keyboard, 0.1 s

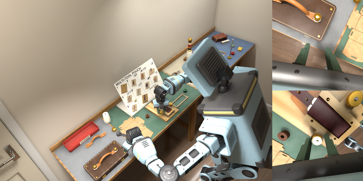R 46 1351 1184, 0 100 1, 99 0 11, 35. L -192 1282 838, -30 94 19, 55 0 84, 41. Base. Camera 2213, -7 68 73, 99 11 0

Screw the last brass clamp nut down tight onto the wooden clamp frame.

R> q12
